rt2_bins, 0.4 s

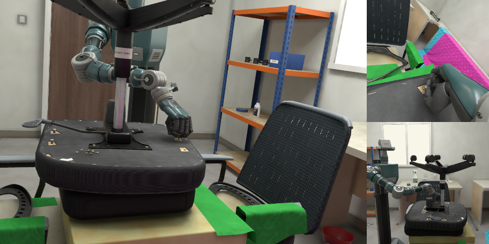R 378 410 821, 2 8 -100, 17 98 9, 0, tips 15 35 107, 21 52 108, 7 45 75, -10 41 66, -22 40 59. Camera 1526 889 1144, -91 -37 -21, -40 91 11

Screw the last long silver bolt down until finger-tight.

0 128 128 128 128 128 128 255 129 124 129 127 133 130 128 128 128 128 128 128 128 128 128
